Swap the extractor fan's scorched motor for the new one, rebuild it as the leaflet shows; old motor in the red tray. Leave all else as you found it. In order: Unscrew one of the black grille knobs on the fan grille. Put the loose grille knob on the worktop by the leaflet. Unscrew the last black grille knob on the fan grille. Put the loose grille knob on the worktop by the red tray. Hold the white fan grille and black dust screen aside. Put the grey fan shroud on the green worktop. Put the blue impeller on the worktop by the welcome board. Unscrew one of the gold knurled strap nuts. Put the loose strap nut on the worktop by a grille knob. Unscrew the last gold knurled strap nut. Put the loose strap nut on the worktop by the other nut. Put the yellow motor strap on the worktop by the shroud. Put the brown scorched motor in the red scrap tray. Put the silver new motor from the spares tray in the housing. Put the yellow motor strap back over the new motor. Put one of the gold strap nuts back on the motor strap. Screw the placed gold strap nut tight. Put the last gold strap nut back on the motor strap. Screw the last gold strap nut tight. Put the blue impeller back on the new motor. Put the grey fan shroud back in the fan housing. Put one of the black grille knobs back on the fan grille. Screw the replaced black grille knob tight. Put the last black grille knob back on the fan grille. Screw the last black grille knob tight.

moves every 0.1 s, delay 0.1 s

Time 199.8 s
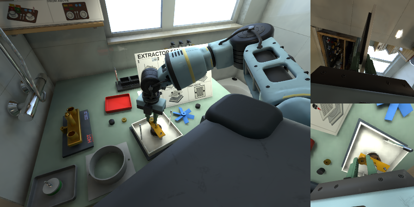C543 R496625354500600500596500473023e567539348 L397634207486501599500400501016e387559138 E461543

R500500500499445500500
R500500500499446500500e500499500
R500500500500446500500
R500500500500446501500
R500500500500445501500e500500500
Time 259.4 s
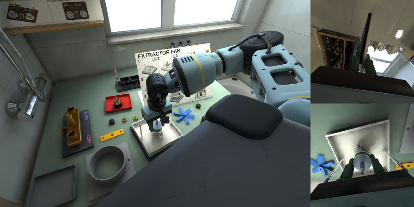C543 R502626345500600500414500448046e574543346 L397634207486501599500400501016e388559137 E461543

R500511500
R500508500
R500507500
R500504500
hold
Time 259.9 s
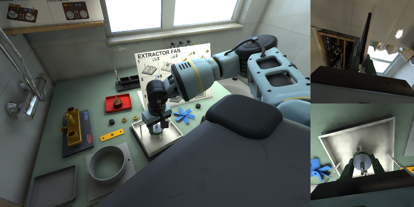C543 R502631345500600500414500448046e572545347 L397634207486501599500400501016e388559138 E461543

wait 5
R500500500500500500517
R500501500
hold
hold
hold
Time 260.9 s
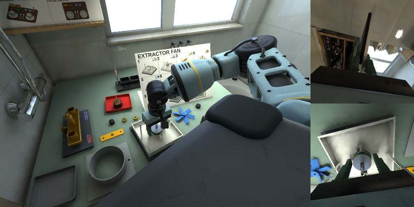C543 R502631345500600500414500448063e572546347 L397634207486501599500400501016e388559138 E461543

R500496500
R500490500
R500481500500494501500e505489498
R501472500500484500500
R500465500500472500500
